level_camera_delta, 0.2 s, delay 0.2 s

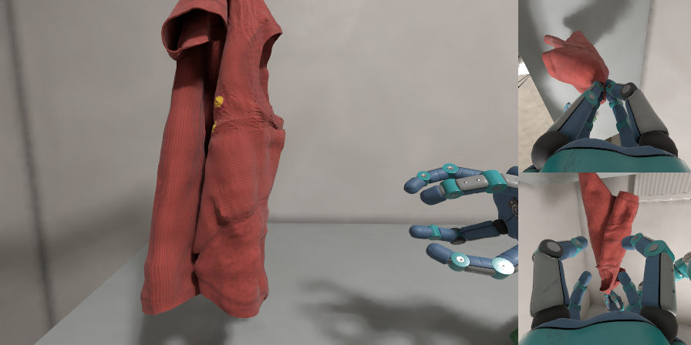R 181 82 244, -94 17 28, -32 -71 -63, 61, tips 0 -37 123, 37 0 123, 0 37 123, -37 0 123. L -44 -197 296, -9 91 41, -63 -37 68, 1, tips 0 6 124, 7 0 128, 0 -8 125, -9 0 125. Base. Head 3 8. Camera 316, 0 14 99, 100 0 0

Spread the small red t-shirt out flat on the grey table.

R481499508500484505487t500502500i497500500m500497500r503500500 L499500501500511500499t500470475i452500456m500540461r540500460 B500500500 E500501
